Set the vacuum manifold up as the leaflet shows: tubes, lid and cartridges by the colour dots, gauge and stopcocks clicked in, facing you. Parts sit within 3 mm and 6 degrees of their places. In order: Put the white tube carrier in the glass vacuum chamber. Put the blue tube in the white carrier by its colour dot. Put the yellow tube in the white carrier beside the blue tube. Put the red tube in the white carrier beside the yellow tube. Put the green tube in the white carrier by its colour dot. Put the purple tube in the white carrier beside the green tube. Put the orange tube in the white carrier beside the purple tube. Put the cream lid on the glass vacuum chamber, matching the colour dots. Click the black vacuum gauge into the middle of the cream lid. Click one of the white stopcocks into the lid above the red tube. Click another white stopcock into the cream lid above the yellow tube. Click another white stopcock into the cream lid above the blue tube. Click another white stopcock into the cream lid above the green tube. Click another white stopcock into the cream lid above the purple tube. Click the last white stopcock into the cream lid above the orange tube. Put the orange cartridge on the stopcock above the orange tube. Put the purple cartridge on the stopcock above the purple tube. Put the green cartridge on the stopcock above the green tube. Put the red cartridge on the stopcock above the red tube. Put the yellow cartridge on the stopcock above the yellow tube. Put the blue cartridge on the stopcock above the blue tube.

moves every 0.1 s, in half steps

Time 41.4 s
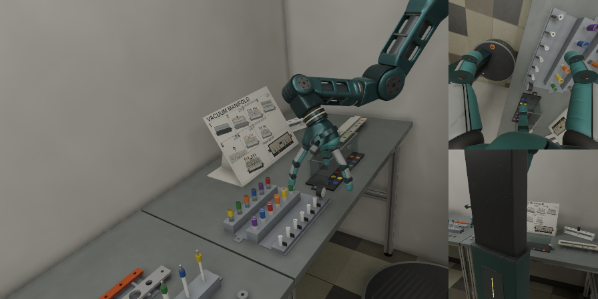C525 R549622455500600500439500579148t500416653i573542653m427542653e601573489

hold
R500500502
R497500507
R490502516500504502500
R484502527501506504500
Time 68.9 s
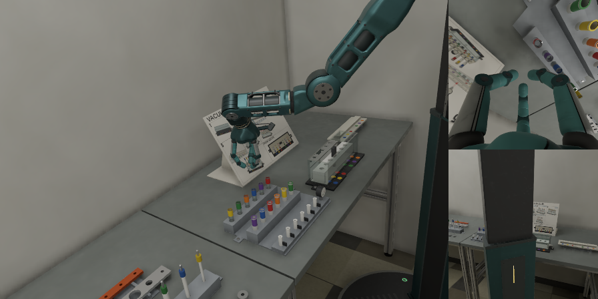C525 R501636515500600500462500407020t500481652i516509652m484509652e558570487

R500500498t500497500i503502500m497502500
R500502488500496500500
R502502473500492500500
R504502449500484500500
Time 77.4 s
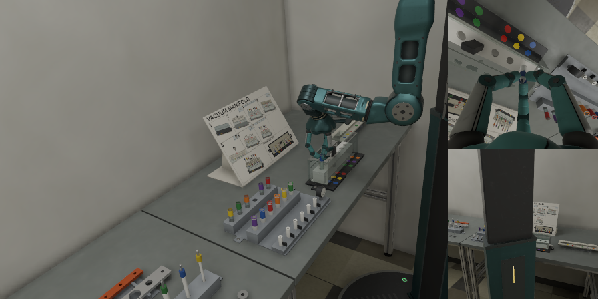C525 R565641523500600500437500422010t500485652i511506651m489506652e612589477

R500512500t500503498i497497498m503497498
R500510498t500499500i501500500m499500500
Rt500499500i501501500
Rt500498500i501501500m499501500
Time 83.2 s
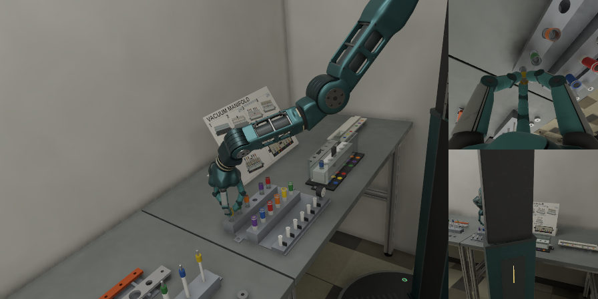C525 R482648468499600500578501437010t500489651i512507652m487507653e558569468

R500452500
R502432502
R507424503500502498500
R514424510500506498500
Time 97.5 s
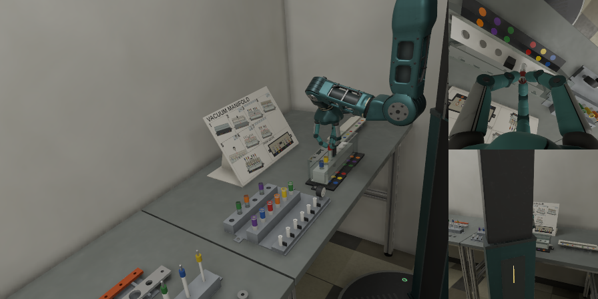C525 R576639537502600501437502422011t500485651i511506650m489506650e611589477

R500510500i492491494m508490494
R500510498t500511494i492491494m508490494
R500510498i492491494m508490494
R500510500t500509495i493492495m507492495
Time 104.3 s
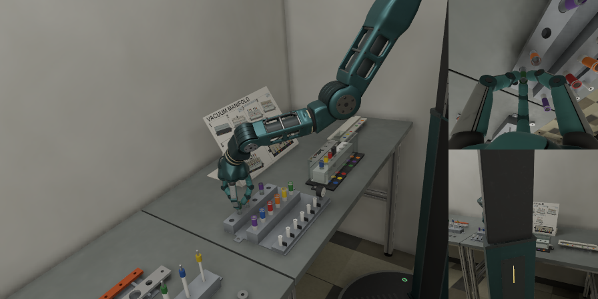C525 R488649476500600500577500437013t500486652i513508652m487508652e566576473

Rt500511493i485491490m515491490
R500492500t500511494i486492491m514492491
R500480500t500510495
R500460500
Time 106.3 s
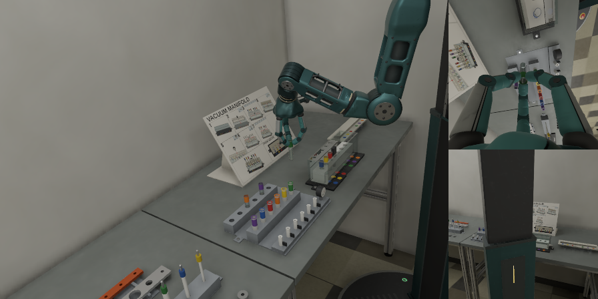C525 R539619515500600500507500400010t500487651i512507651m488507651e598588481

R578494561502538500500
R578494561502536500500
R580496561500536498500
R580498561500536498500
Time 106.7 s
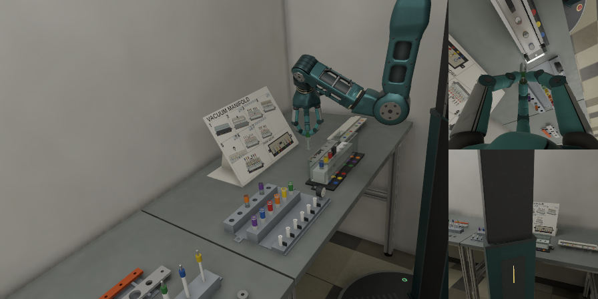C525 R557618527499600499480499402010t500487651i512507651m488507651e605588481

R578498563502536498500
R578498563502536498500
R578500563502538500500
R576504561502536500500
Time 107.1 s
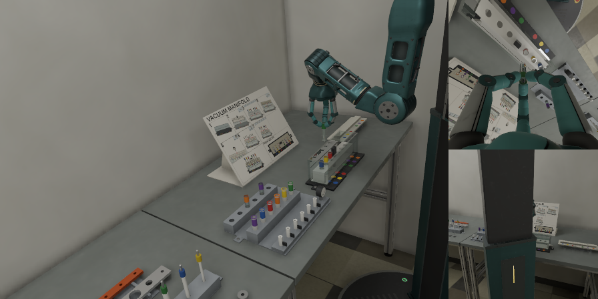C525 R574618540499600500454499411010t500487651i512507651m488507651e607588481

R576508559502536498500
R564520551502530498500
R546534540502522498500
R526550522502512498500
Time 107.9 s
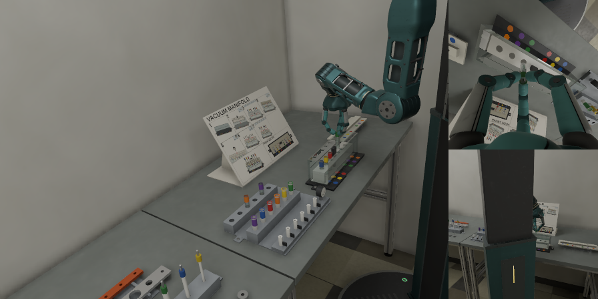C525 R587633550500600500437500422010t500487651i512507651m488507651e609589481

R500510500
hold
hold
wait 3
R500502500
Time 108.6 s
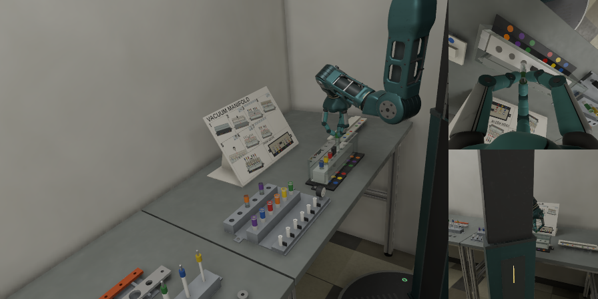C525 R587634550500600500437501422010t500487651i512507651m488507651e609589481

R500506498498502502500
R502510498
R502510498
R500510498
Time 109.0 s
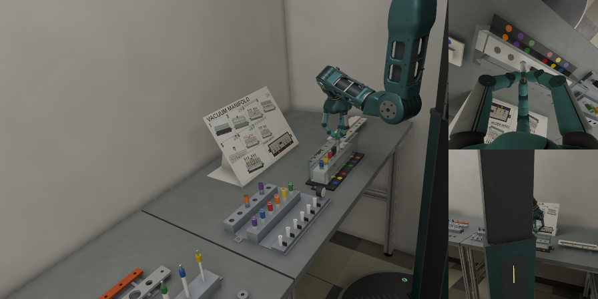C525 R587635550499600500437499423010t500487651i512507651m488507651e609589480

R500510500
R500510500
R500510500
R500510500
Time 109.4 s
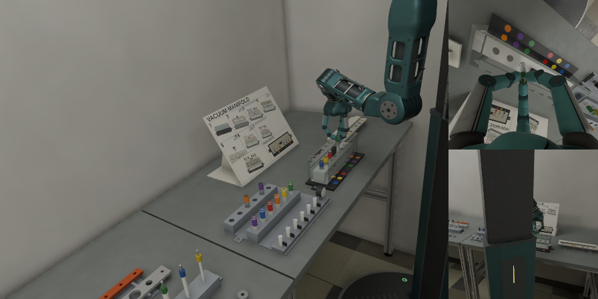C525 R587638550499600500437499423010t500487651i512507651m488507651e609589480

R500510500
R500512500
R500510500
R500510500
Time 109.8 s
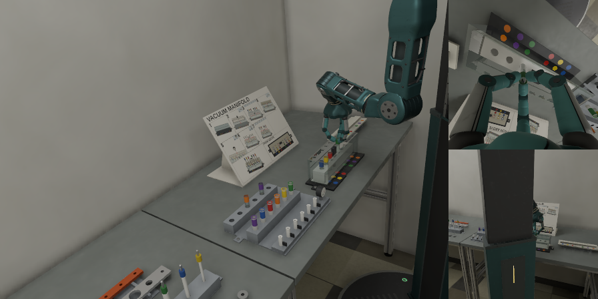C525 R587640550500600500437499423010t500487651i512507651m488507651e610589480

R500510500
R500510500t500506497i492494495m508495495
R500510500t500501499i498499499m502499499
R500508500t500499500i501500500m499500500
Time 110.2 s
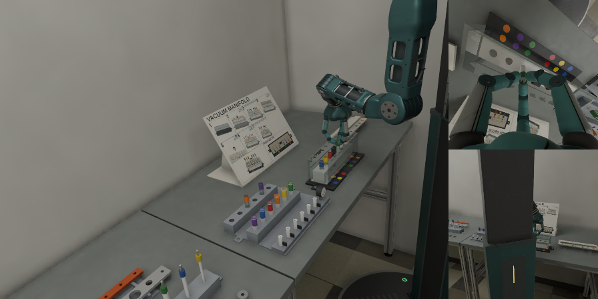C525 R587642550499600500437499423011t500486651i512507651m488507651e610589480

R500506500t500499500i501501500m499501500
R500502500t500498500i501501500m499501500
Rt500498500i502501500m499501500
hold
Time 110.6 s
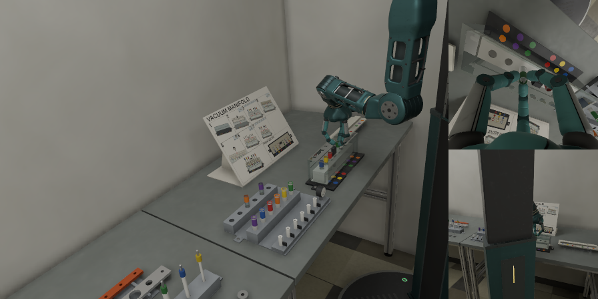C525 R587643550499600500437499423016t500484651i514508651m486508651e610589480

Rt500498500m499501500
Ri502501500m498501500
Rt500498501i502501501m498501501
Rt500498501i502501501m498501501
R500496500m498501501
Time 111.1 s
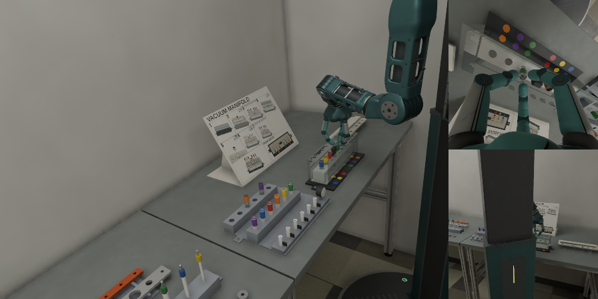C525 R587643550499600500437499423021t500481652i517510652m484509652e610589480

R500486500
R498474498t500498500i502501500m498501500
R491460495m498501500
R480454487500496500500t500498500
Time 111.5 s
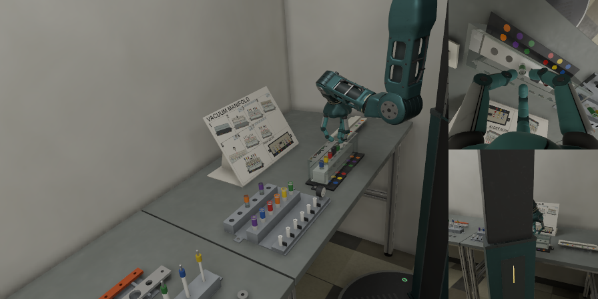C525 R586639549499600500437499423024t500479652i518510652m482510652e609589480

R453462471500490500500
R428476454500486498500
R415490444498484498500
R410498441498482500500
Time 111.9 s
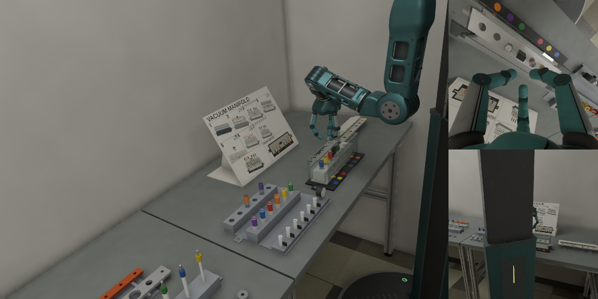C525 R573632541500600500444501417027t500478652i519511652m481511652e608589481

R408502439498482502500
R408504441498482500500
R408506441498482500500
R406506441498482500500
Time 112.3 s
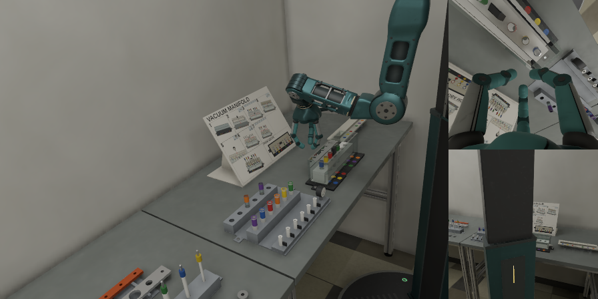C525 R553632529501600500455501410027t500478652i519511652m481511652e602588483

R406508441498482502500
R406510439498482502500
R408510441498482500500
R410512441498482500500
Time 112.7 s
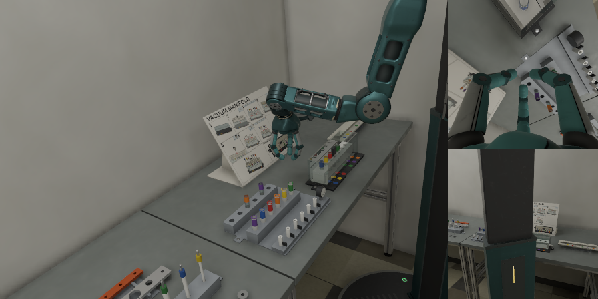C525 R533634516501600500468500405027t500478652i519511652m481511652e590586483

R410514441500482502500
R410516443500482502500
R417522446498484500500
R431530456498486500500
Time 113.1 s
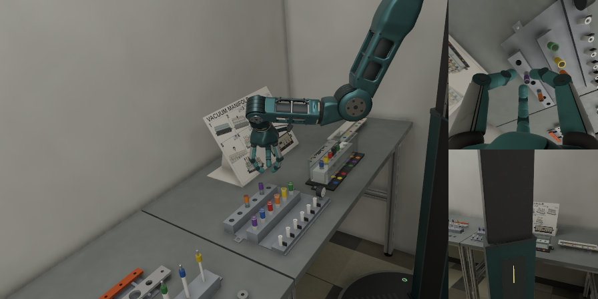C525 R514638504501600500480500402027t500478652i519511652m481511652e576581481

R460542474
R482546489500496502500
R497536496
R500522500
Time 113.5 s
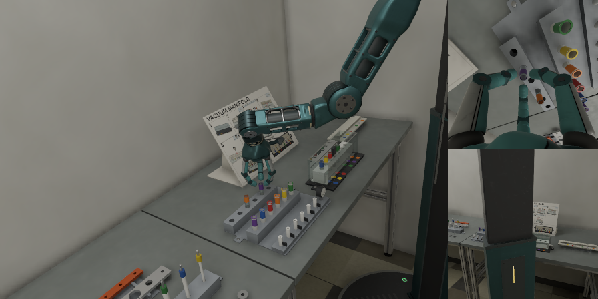C525 R508647501501600500484500401027t500478652i519511652m481511652e570578480

R500514502
hold
R500502500
hold
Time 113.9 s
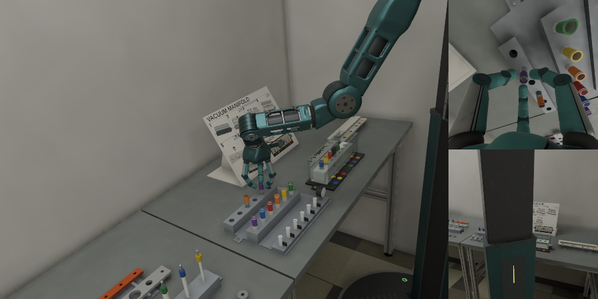C525 R508648501500600500484500401027t500478652i519511652m481511652e570578480

hold
hold
R502500498t500502500i498499500m502499500
Rt500508500i493496500m507496500
Rt500503500i498499500m501499500
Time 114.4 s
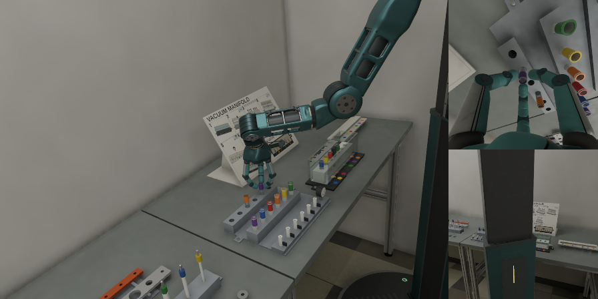C525 R508648501500600500484500401019t500482652i515509653m484509653e570578480

Rt500505498i493496497m507496497
Rt500503500i497498500m503498500
Ri497498501
Rt500499500i499500500m501500500
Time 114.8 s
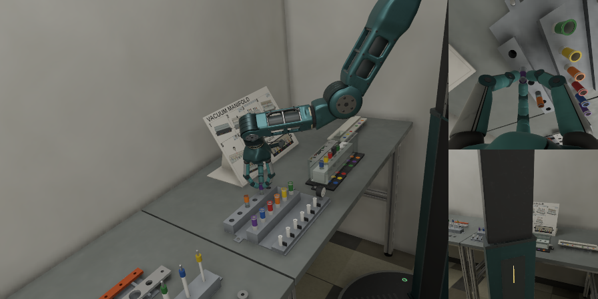C525 R508648501500600500484500401014t500485653i513507653m487508653e570578480

Rt500504497i493496495m507496495
Rt500509494i487493491m513493491
Rt500511494i487492491m514492491
R500498500i488493493m512493493
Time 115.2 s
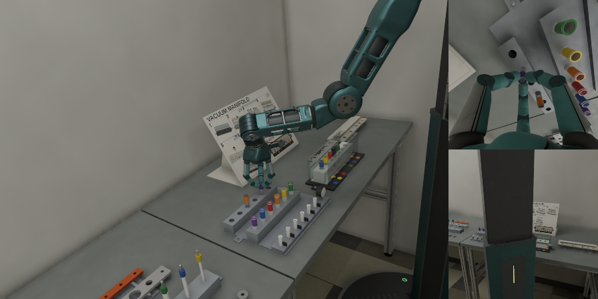C525 R508648501500600500484500401010t500485651i511506650m488507650e570578480

R500488500
R500474500
R500452500
R502432502
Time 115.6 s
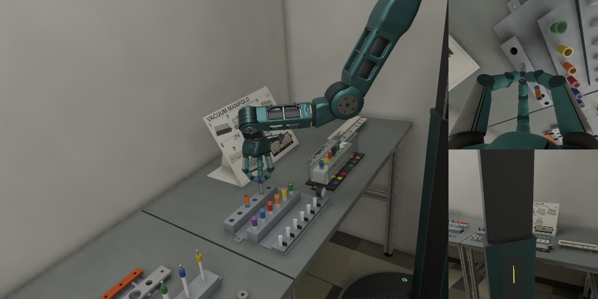C525 R508641501500600500484500401010t500485651i511506650m488507650e571579480

R507426505498502500500
R516434512
R541450528500508500500
R566462547502512500500
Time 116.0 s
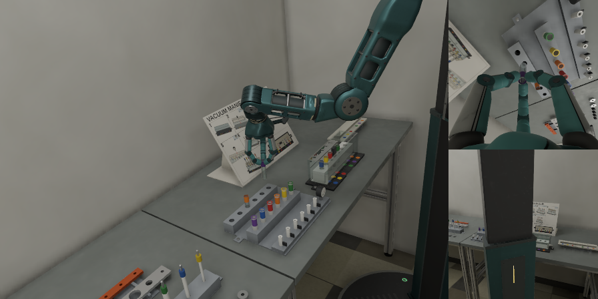C525 R514628505499600500480500402010t500485651i511506650m488507650e575581481

R584472558500514498500
R590478561500516498500
R592482563500516500500
R592484563500516500500
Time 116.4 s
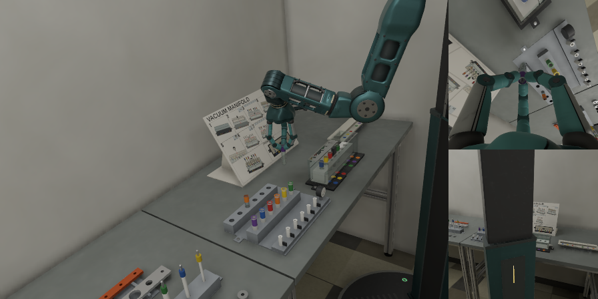C525 R534623518499600499469499405010t500485651i511506650m488507650e588585484

R590486563502516498500i490493493m511492493
R590486563502518498500i490493493m511492493
R590488563500518498500i490493494m511492493
R593488565500516498500i490493494m511492493
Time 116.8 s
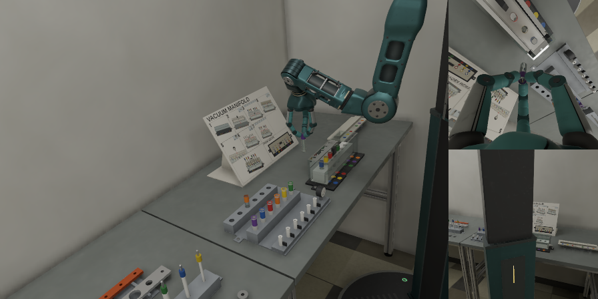C525 R551621529499600499459499409010t500485651i511506650m488507650e598587485

R593488565502516498500i490493494m511492493
R590490563502516500500i490493494m511492493
R590492563502516500500i490493494m511492493
R591494565502516498500i490493494m511491493
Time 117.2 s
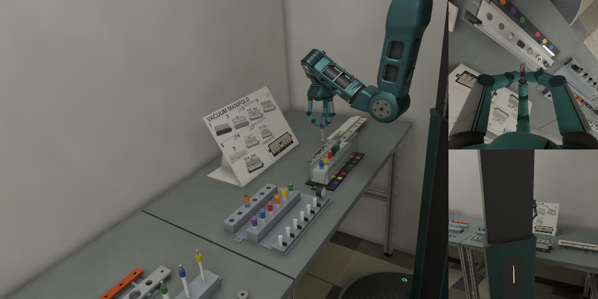C525 R574618544499600499447499415010t500485651i511506650m488507650e604588485

R591500565502516498500i490492494m511491493
R586506562502516498500i490492494m511491493
R570520550502514498500i490492494m511491493
R550536537502510498500i490492494m510491493
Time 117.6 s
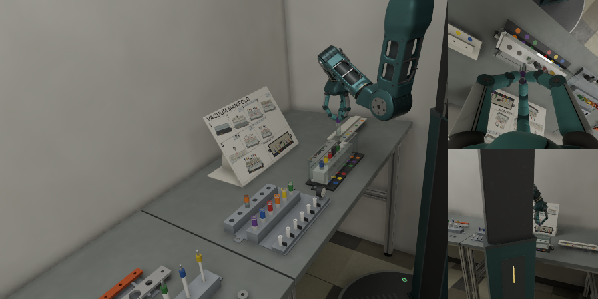C525 R591621555500600499438499422010t500485651i511506650m488507650e606588487

R525554520t500511495i490492494m510491493
R507564507i490492494m510491494
R498552498i490492494m510491494
R498532498i490492494m510491494
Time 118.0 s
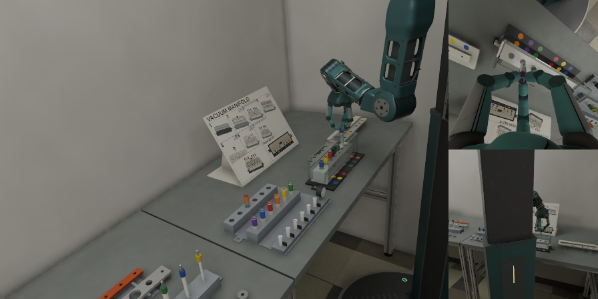C525 R592632557500600499437500422011t500485651i511506651m488507651e608588485

R500516500i490492494m511490493
R500508500i490492494m511490493
Ri490492494m511490493
Ri490492494m511490493
R500500500i490492494m511490493
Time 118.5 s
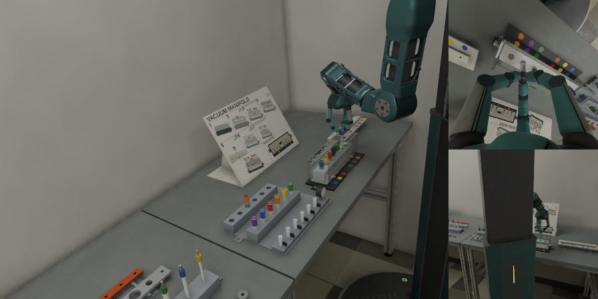C525 R592634557500600500437500422011t500485651i511506651m488507651e608588484

Ri490492494m510490493
Ri490492494m510490493
Ri490492494m510490493
Ri490492494m510490493
Ri490491494m510490493
Ri490491493m510490493
R500504500500500502500i490491493m510490493
R500510500i490491493m510490493
R502512500i491492494m510490493
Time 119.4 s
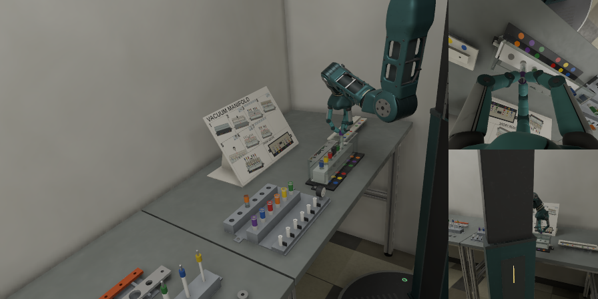C525 R592635557499600500437500422010t500485651i511506651m488507651e608588484

R502510500i491492494m510490493
R500510500i491491494m510490493
R500510500i491491494m510490493
R500510500i491491494m510489493
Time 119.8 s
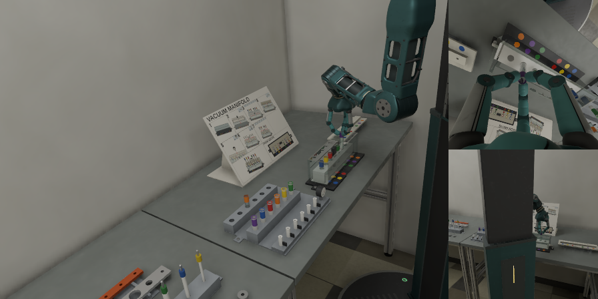C525 R593637557499600500437500422010t500485651i511506651m488507651e608588483

R500510500i491491494m510489493
R500510500i491491494m510489493
R500510500i491491494m510489493
R500510500i491491494m510489493
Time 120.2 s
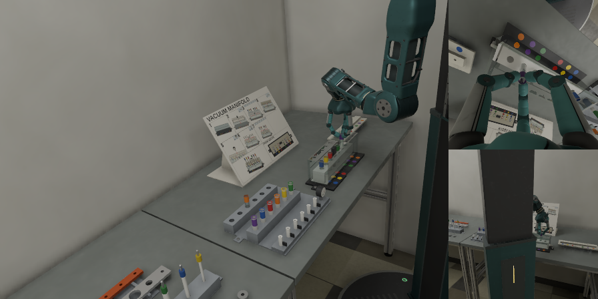C525 R593639557499600500437500422010t500485651i511506651m488507651e608588483

R500512498i491491494m510489493
R500510498i491491494m510489493
R500510500t500508496i493494496m508492495
R500510500t500503499i498498499m503497499
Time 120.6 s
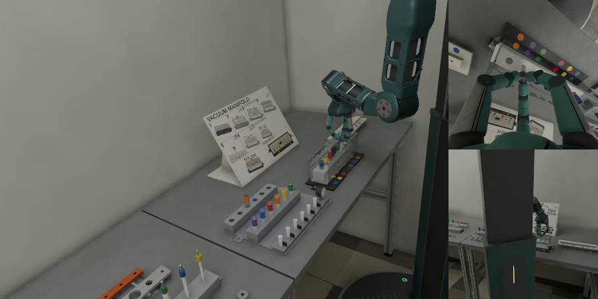C525 R593641557499600500437500422011t500485651i511506651m488507651e609588483

R500510500t500499500i501500500m499500500
Rt500499500m499501500
Rt500498499i501501499m499501499
Rt500499500
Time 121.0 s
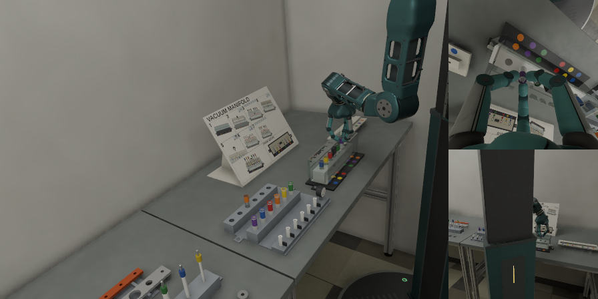C525 R593643557499600500437500422015t500483651i512507651m486508651e609588483

Rt500499500i501501500m499501500
hold
Ri503501501m498501501
Rt500499501i503502501m498501501
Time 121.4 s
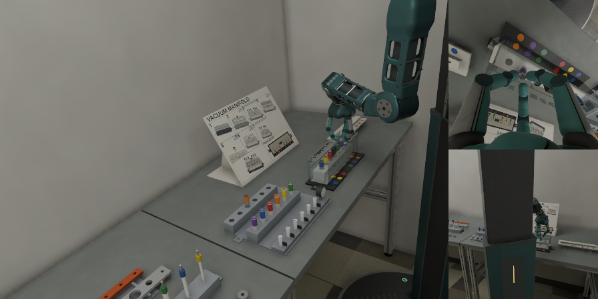C525 R593643557499600500437500422017t500482651i513508651m485508651e609588483

Rt500498501i504502501m497501501
R500498500
R500488500i502501501
R498476498t500498500i502501500m498501500
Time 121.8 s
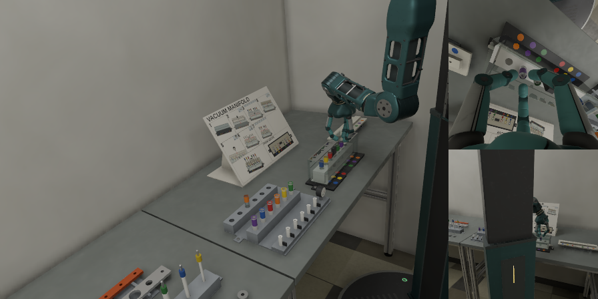C525 R593642557499600500437500422022t500480652i517510652m483510652e609588483

R491462493t500498500i502501500
R482454487500498500500m498501500
R457462468500492500500
R433476447498488500500
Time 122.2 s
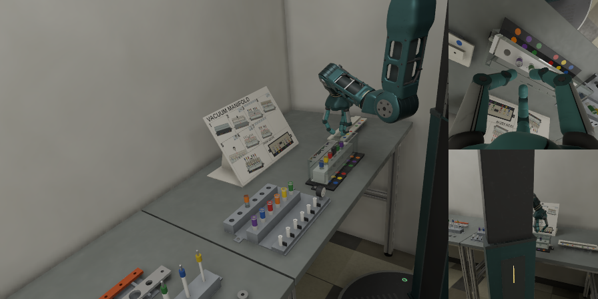C525 R588633554499600501439500421026t500478652i519511652m481511652e608588482

R418488436498488500500
R411494432500488500500
R409500431500486500500
R411502430498486500500
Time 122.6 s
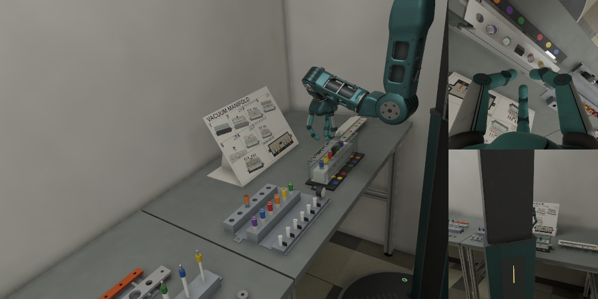C525 R572631542500600501446501416027t500478652i519511652m481511652e608589481

R411502430496486501500
R409504431498486500500
R409506431498486500500
R409506431498486502500
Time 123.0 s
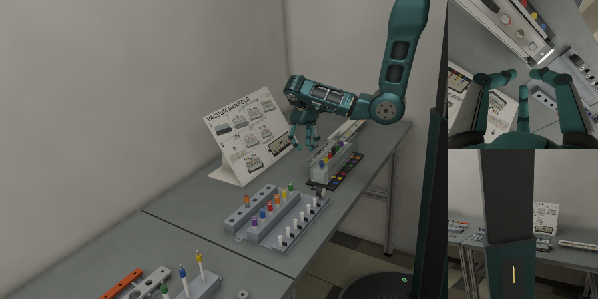C525 R550632525501600501456501410027t500478652i519511652m481511652e601588482

R409506431498486502500
R409506431498486500500
R409508431498486500500
R409508431498486502500
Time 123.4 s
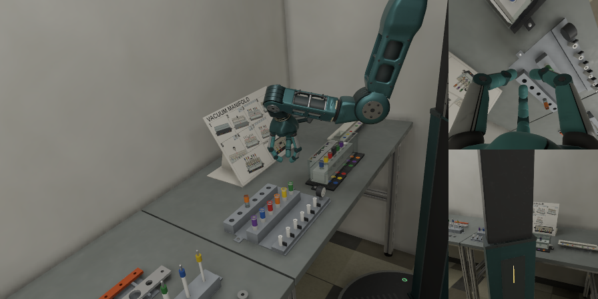C525 R531634511501600500465501406027t500478652i519511652m481511652e588586482

R411508430498486502500
R411510432498486500500
R411512432498486500500
R413514432500486500500
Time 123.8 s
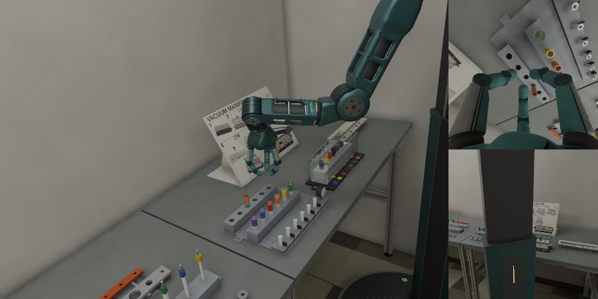C525 R511636497501600500475500403027t500478652i519511652m481511652e572580478

R418518436500488502500
R425524443498488502500
R450536463
R475546482500496500500
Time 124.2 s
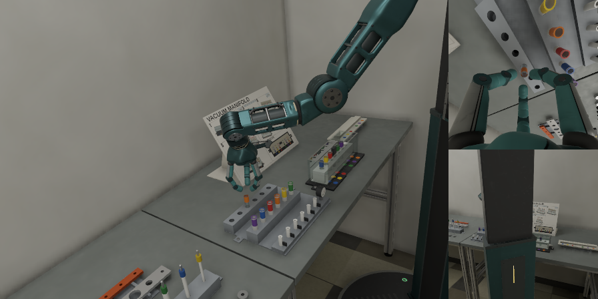C525 R496641485500600500483500401027t500478652i519511652m481511652e557569473

R495540495
R502526500
R502516502
R500508500
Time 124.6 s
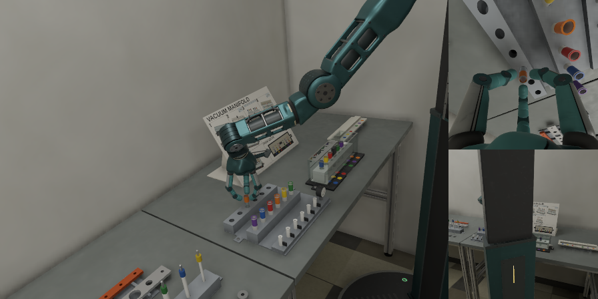C525 R495648484500600500484500401027t500478652i519511652m481511652e553566473

hold
R500502500
hold
hold
